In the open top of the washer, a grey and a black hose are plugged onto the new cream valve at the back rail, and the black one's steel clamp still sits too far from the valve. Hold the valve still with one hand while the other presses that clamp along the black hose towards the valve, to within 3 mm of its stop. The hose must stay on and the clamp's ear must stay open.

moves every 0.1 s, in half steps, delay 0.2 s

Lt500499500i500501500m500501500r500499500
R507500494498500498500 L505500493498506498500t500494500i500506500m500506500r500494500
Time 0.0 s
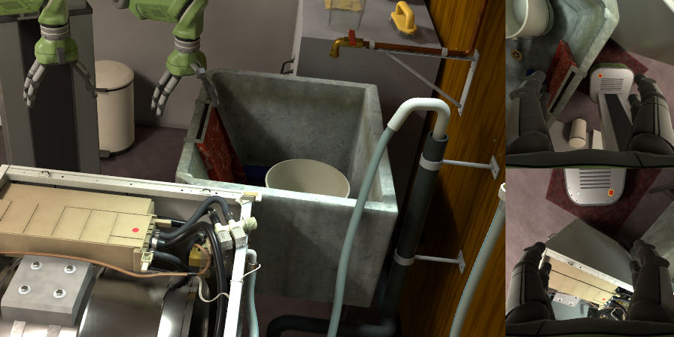C535 R409699599500600500589500545126t518426647i518574647m482574647r482426647e344654637 L481708614500600500411500455126t518574647i518426647m482426647r482574647e439661676

R519500482495498495500 L512498479495518497500t500488500i500512500m500512500r500488500
R538502466493498493500 L524498458493532493500t500489500i500512500m500512500r500488500
R557504450490496492500 L536498438490544492500t500491500i500511500m500511500r500489500
R572506434488496490500 L547498421490550490500t500494500i500511500m500511500r500489500
R579506427486496491500 L552498414489554488500t500495500i500511500m500511500r500489500
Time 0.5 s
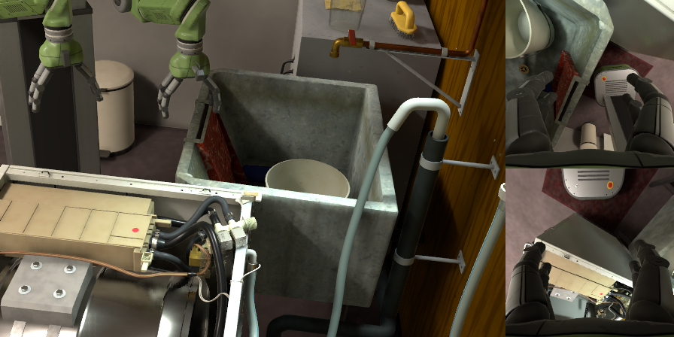C535 R416700592504600496588499547126t518426647i518574647m482574647r482426647e350656634 L486708606503600495403502474105t518561647i518440647m482440647r482560647e442663671

R583504426485496489500 L553498412491554486500t500495500i500511500m500511500r500489500
R581504426485496489500 L551496412491552486500t500493500i500511500m500511500r500489500
R581504426487496488500 L551494412491552484500t500492500i500510500m500510500r500490500
R581504428487496488500 L552494414491554484500t500491500i500505500m500505500r500495500
R581504426485496489500 L551496412492554481500t500491500i500504500m500504500r500496500
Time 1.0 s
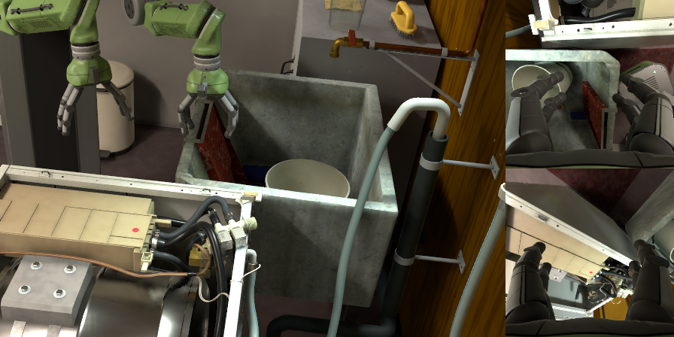C535 R436702574511598486587497550126t518426647i518574647m482574647r482426647e364658625 L499707584509599486402511516081t518552647i518455647m482455647r482545647e451663658

R581504426485496489500 L551496412494552479500t500501500i500501500m500501500r500499500
R581504426485498487500e555482460 L551496410494552479500t500493499i500517497m500517497r500483497
R581504426485498487500 L551496410494552479500t500498500i500501500m500501500r500499500
R581504426485496489500 L551496412495550476500t500496500
R581504426487496488500 L551496412495550475500t500499500
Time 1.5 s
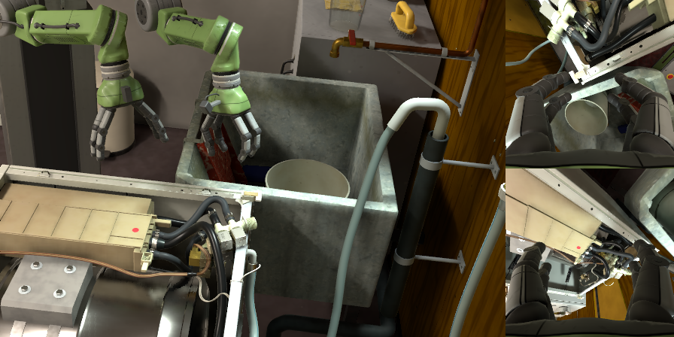C535 R460703553521594474585495553126t518426647i518574647m482574647r482426647e383655611 L515707558516595474427529562058t518541647i518468646m482467646r482532646e463658639

R572504434487496488500 L545496419497550474500
R560504445485496487500 L537496433497550474500
R543502459487496488500 L527496452497542476500
R525502474490496492500 L516498470498530480500
R514498487493498493500 L507498484498518488500
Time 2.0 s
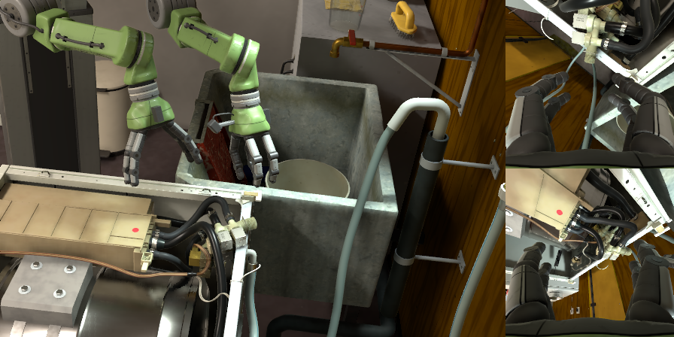C535 R477704537530589466582494556126t518426647i518574647m482574647r482426647e394650603 L526706539522591465464541584064t518540647i518461647m482461647r482539647e469650628

hold
hold
hold
hold
hold
hold
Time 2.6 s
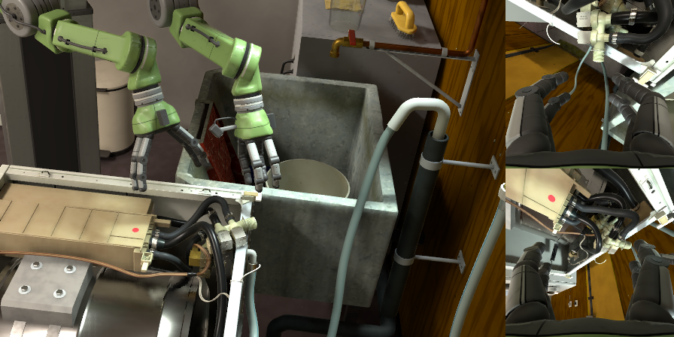C535 R480704534533587463581494558126t518426647i518574647m482574647r482426647e396649602 L528706536524589461476544586064t518540647i518461647m482461647r482539647e471649626

R494500501 L495496503
hold
R495498503
L496498501
hold
R498500500 L496500503
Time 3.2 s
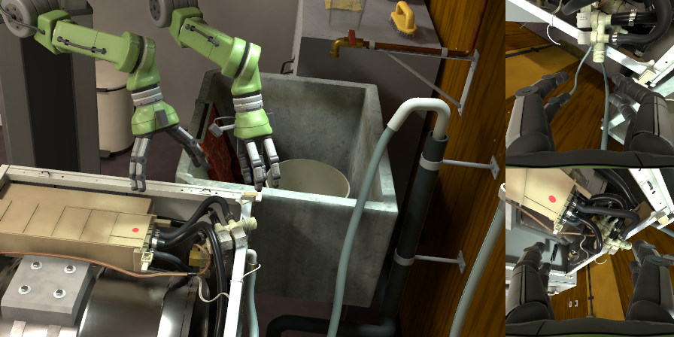C535 R480704534533587463581494558126t518426647i518574647m482574647r482426647e395650602 L527706536524589461476544586064t518540647i518461647m482461647r482539647e471649626

R498510500e503506495 L496510503e502512498
R498526500e503524495 L498526502e502528498
R496544501e504542497 L498542500e501542496
R498548500e504548497 L498548500e501548496
R498548500e504548497 L496548501e502548498
R498538500e504540497 L496538503e502538498
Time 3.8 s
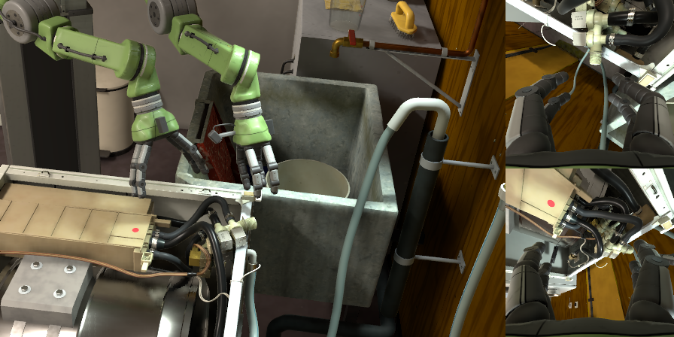C535 R480710534533587463581494558126t518426647i518574647m482574647r482426647e396655602 L528711536524589461476544586064t518540647i518461647m482461647r482539647e471655626

R496522503e502524498 L496520503e502522498
hold
hold
hold
hold
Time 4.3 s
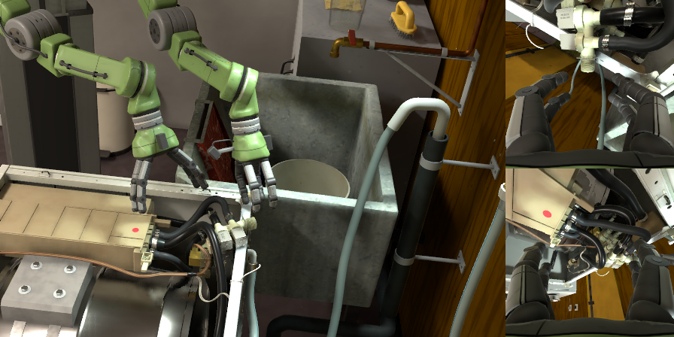C535 R480718534533587463582494558126t518426647i518574647m482574647r482426647e396663602 L527719536524589461476544586064t518540647i518461647m482461647r482539647e470663626

L498500500
R498500498 L498502498t500495500i500505500m500505500r500495500
R500500498497502496500 L497508495
R504502497494502493500 L496514491t500495500i500505500m500505500r500495500
R505506495492502489500 L498518488t500495500i500505500m500505500r500495500
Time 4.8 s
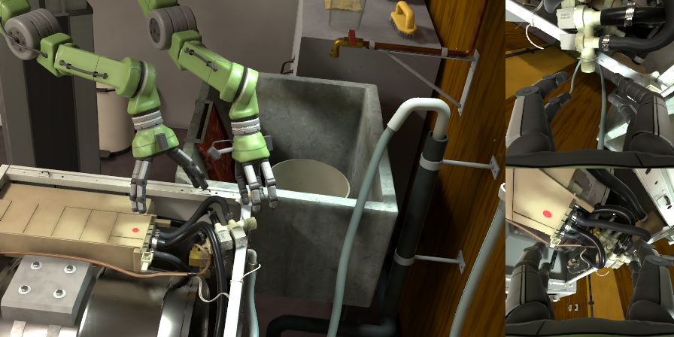C535 R480718534534586462582493557126t518426647i518574647m482574647r482426647e396663602 L527720536524589461476544586057t518537647i518464647m482464647r482536647e471663625

R507506493489502488500 L502518489498500498500t500495500i500505500m500505500r500495500
R507506493489502488500 L502520491t500495500i500505500m500505500r500494500
R507508494491502487500 L503518493t500495500i500506500m500506500r500494500
R507510494491504487500 L503514493t500495500i500506500m500506500r500494500
R505510493489504488500 L501512496t500495500i500506500m500506500r500494500
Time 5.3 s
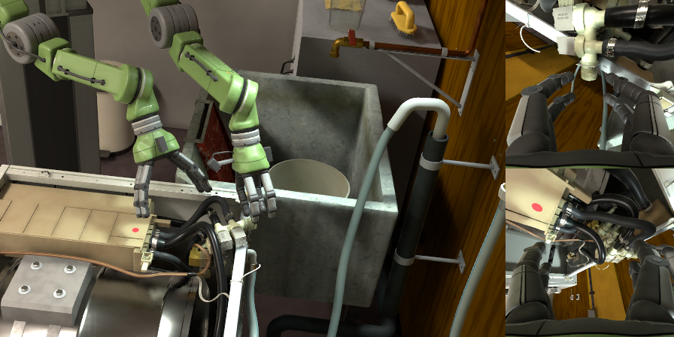C535 R483720532540580455582490556126t518426647i518574647m482574647r482426647e394667604 L528725533524589461476545586045t518530647i518470647m482470647r482530647e472661623

R505510493489502488500 L500506498t500495500i500506500m500506500r500494500
R503512495492502489500 L498502500t500495500i500506500m500506500r500494500
R503510495492504489500 Lt500495500i500506500m500506500r500494500
R503510495492502489500 Lt500495500i500506500m500506500r500494500
R504508497492502491500 Lt500495500i500506500m500506500r500494500
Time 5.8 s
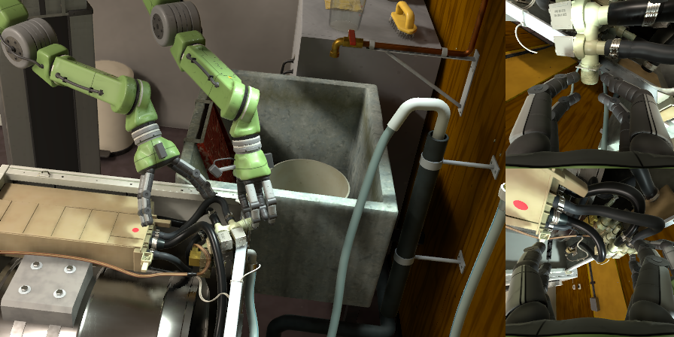C535 R485723530547571447583486555126t518426647i518574647m482574647r482426647e392671606 L529728531524589460476545586026t518521647i518479647m482479647r482520647e473658621

R502508498495502495500 Lt500499500i500501500m500506500r500494500
R500504498 Li500501499m500506500r500494500
R498504498 Lm500506500r500494500
R500502498 Lt500500499m500506499r500494499
Lm500506500r500494500
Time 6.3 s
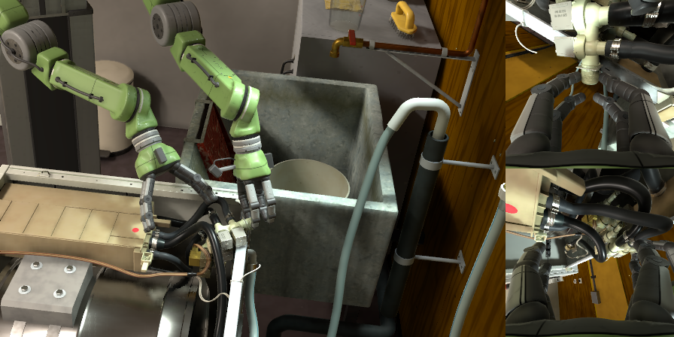C535 R486725529549567444583485554126t518426647i518574647m482574647r482426647e391672606 L529728531524589460476545586023t518520647i518481647m482487647r482513647e473658621

Lm500506500r500494500
Lt500498500i500504499m500503499r500497499
Lt500492498i500512496m500509495r500491495
Lt500487496i500519493m500516491r500484491
Lt500486495i500520492m500518490r500482490
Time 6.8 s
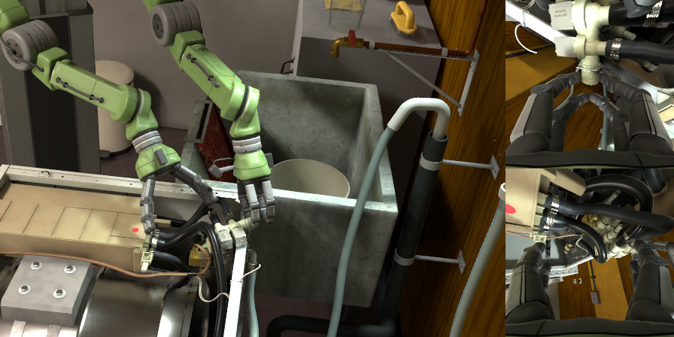C535 R486725528549567444583485554126t518426647i518574647m482574647r482426647e392672606 L529728531524589460476545586023t518520647i518481647m482493647r482507647e473658621

Lt500485494i500521491r500482490
Lm500518491
R498496502
Lt500486495
hold
hold
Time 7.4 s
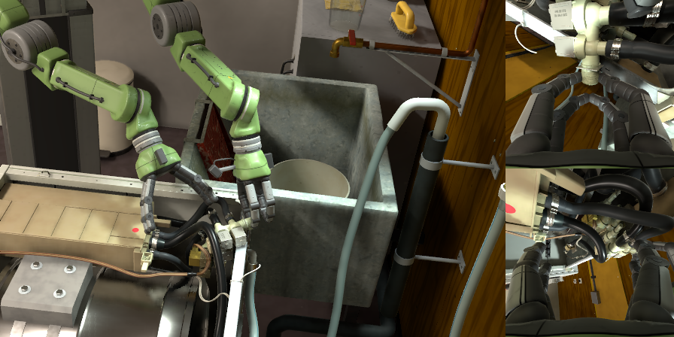C535 R486725528549567444583485554126t518426647i518574647m482574647r482426647e392672606 L529728531524589460476545586020t518518646i518483646m482495646r482505646e473658621

R498506500
R498512500
R498514500
R500512498
R501506496
R501500494
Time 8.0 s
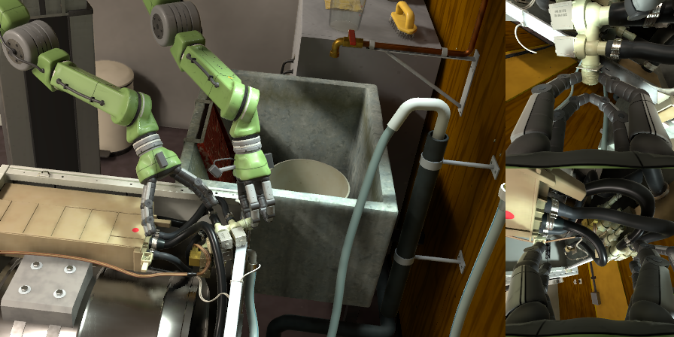C535 R487728528549567444583485554126t518426647i518574647m482574647r482426647e392672605 L529728531524589460476545586020t518518646i518483646m482495646r482505646e473658621

R500500492
R500498492
R500498490
R502498489
R502498489
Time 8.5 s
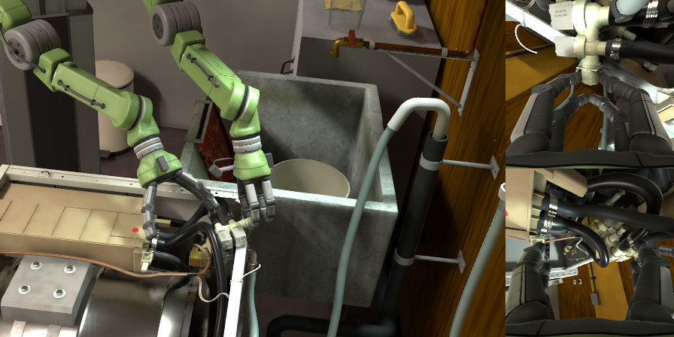C535 R487728526549567445582485555126t518426647i518575646m482574647r482426647e394671604 L529728531524589460476545586020t518518646i518483646m482495646r482505646e473658621

R504498489i500498501
R502498487i500498501
R502496487 L496498503
R502498487i500497501
R502500489
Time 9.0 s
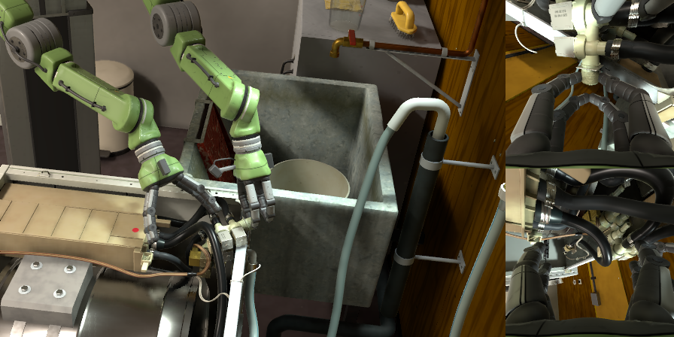C535 R488728523549567445582485555126t518426647i518575646m482574647r482426647e396669602 L529728531524589460476545586020t518518646i518483646m482495646r482505645e473658621

R500498492
R499498494
hold
R498500498
hold
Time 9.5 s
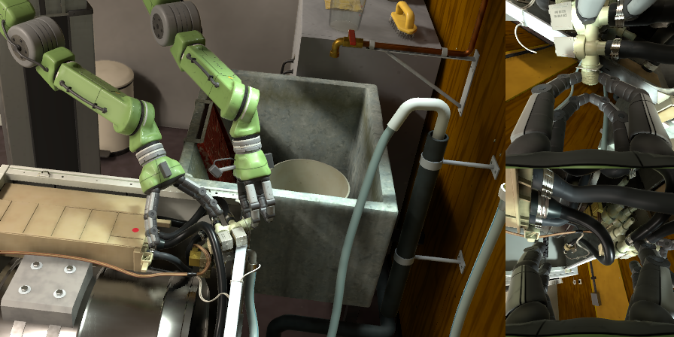C535 R489728521549567445582485555126t518426647i518574646m482574647r482426647e397667599 L529728531524589460476545586020t518518646i518482646m482495646r482505646e473658621

hold
R495496505 Lt500490496i500516494m500513493r500487493
R492490510i500497502 Lt500496499i500506498m500505498r500495498
R491482514i500498501 Lt500501500i500499500m500499500r500501500
R489472517500500498500i500501500 Lt500501500i500499500m500499500r500501500
R483464518 Lt500502500i500499500m500498500r500502500
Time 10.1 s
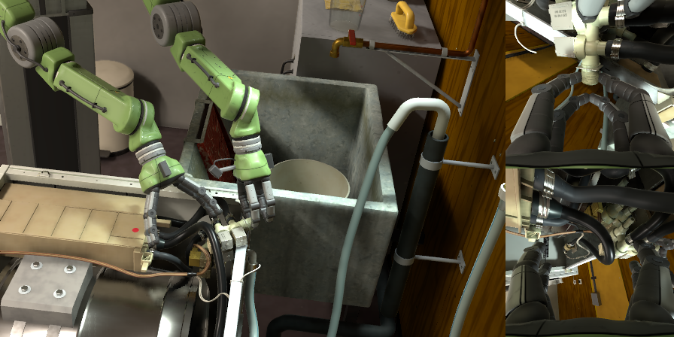C535 R489727522549567445582485555126t518426647i518573647m482574647r482426647e396668601 L529728531524589460476545586021t518519647i518482647m482494646r482506646e473658621

R481456518 L496496503t500502500i500498500m500498500r500502500
R481450516 L495490505t500505500i500495500m500493500r500507500
R481448516 L494482509t500507500i500492500m500484501r500516501
R479448519 L489470517t500505500i500495500
R480448520 L488460523t500501500i500499500m500489500r500511500
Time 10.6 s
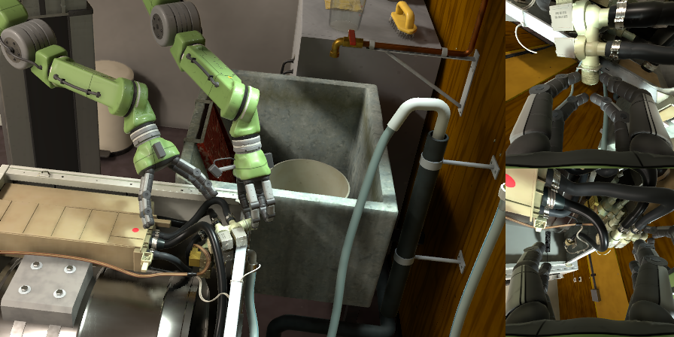C535 R485716526550567445582484555126t518426647i518574647m482574647r482426647e390671606 L529727532524589461476545586030t518524647i518477647m482489646r482511646e472660622

R480450520 L486448529t500498500
R480450520 L486442533
R481458518 L488442539m500499500r500501500
R485466515 L490446539
R488476513 L492456532
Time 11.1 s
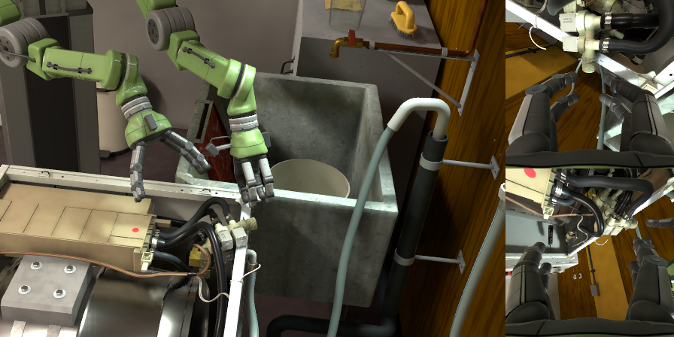C535 R481705530550567445582484555126t518426647i518574647m482574647r482426647e386672609 L526717538525588460476545586035t518525647i518475647m482475646r482524646e469665628

R491484508 L496470521
L498486511
hold
hold
hold
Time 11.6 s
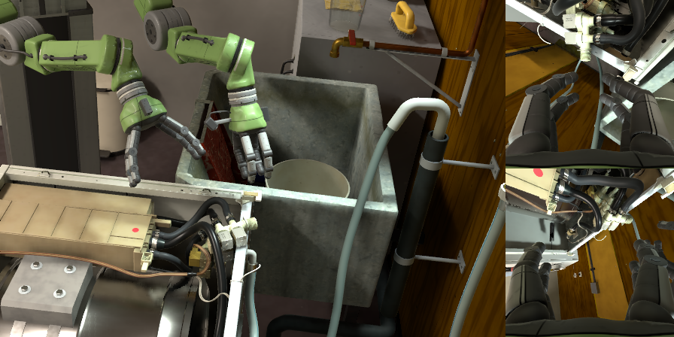C535 R478699533549567445582484555126t518426647i518574647m482574647r482426647e384672610 L525707545524588460476545586034t518525647i518475647m482475646r482525646e468667633

R496498503 L496498503
hold
hold
hold
hold
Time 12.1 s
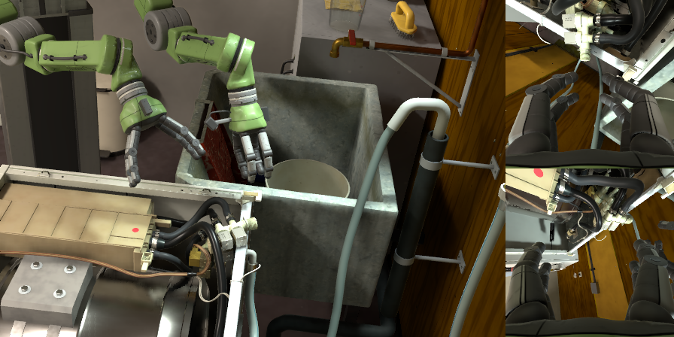C535 R478699533549567445582484555126t518426647i518574647m482574647r482426647e384672610 L525707545524589460476545586034t518525647i518475647m482475646r482525646e468667633

hold
hold
hold
hold
hold
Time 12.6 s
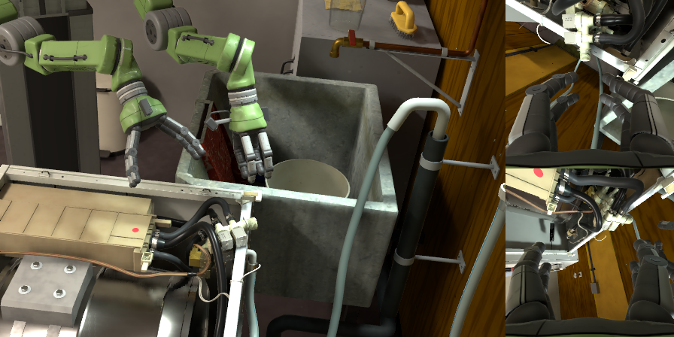C535 R478699533549567445582484555126t518426647i518574647m482574647r482426647e384672610 L525707545524589460476545586034t518525647i518475647m482475646r482525646e468667633

hold
hold
hold
hold
hold
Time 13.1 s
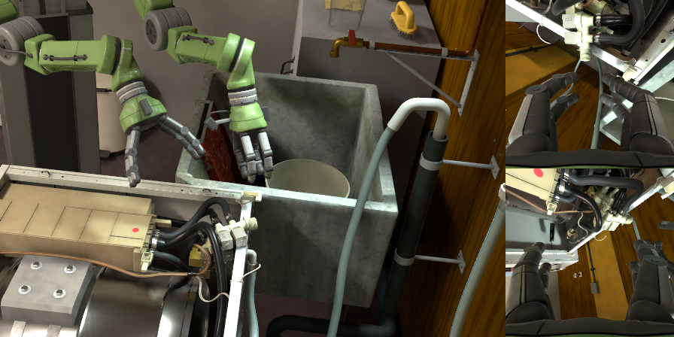C535 R478699533549567445582484555126t518426647i518574647m482574647r482426647e384672610 L525707545524589460476545586034t518525647i518475647m482475646r482525646e468667633

done
